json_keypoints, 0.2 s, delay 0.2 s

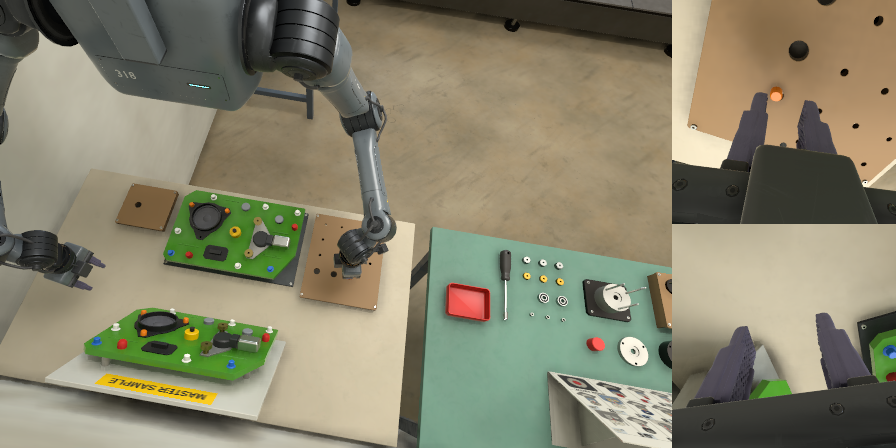R 370 -284 151, 0 0 -100, -99 15 0, 54. L 217 395 77, 0 -1 -100, -97 -22 0, 29. Base. Camera 540 354 1135, -40 -1 -92, -15 99 5
{"right": {"points": [370.5, -284.5, 271.4, 406.5, -289.7, 151.2, 333.5, -278.7, 151.5]}, "left": {"points": [217.1, 395.7, 197.5, 193.1, 389.5, 77.5, 241.3, 400.6, 77.4]}, "base": [0.0, 0.0, 0.000]}

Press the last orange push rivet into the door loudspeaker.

{"right": {"points": [370.4, -285.0, 271.5, 406.3, -290.3, 151.3, 333.4, -279.3, 151.7]}, "left": {"points": [219.5, 409.4, 164.2, 195.9, 403.2, 44.1, 243.8, 415.5, 44.2]}}
